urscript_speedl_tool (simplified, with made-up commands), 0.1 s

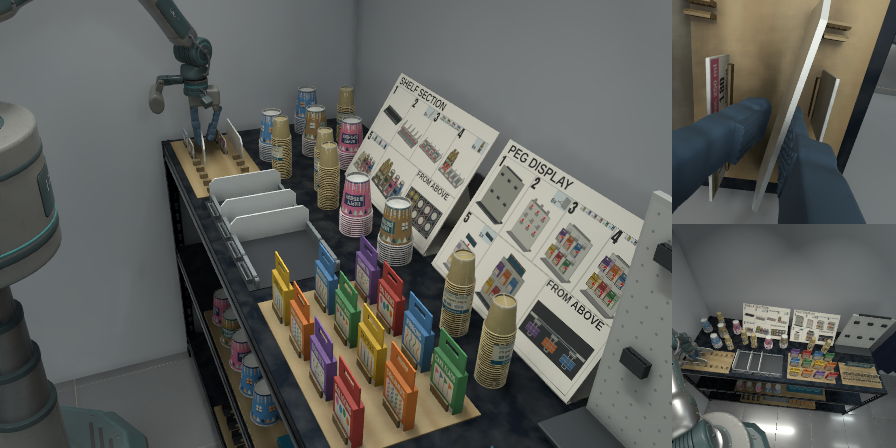R -362 705 1648, 0 100 0, -97 0 -26, 13. Base. Camera 746, 1 51 86, 100 -2 0

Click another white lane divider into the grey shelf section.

speedl(in_tool([0.000, 0.000, 0.000, 0.00, 0.00, 0.00]), a=5)
rq_move(255)
set_base([0.000, 0.000, 0.00])
